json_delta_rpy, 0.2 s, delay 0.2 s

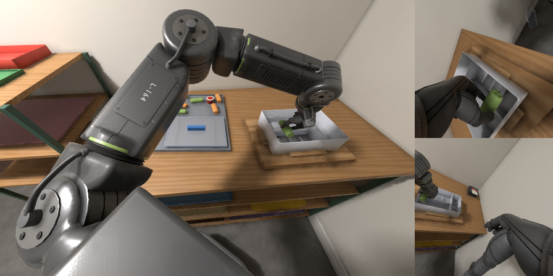R 399 -319 388, 0 0 -100, 100 0 0, 81, tips 13 -10 103, 18 89 104, 3 90 105, -11 90 102, -24 88 86. L 569 -7 129, 13 48 -87, -56 76 34, 13, tips 12 -22 105, 13 -58 106, 5 -38 53, -8 -35 47, -18 -35 43. Base. Head 33 48. Camera 119 40 469, 56 36 -75, 54 -84 0

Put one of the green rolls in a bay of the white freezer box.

{"left": {"position": {"x": 0.2, "y": 0.4, "z": -0.2}, "grip": 0.00}}
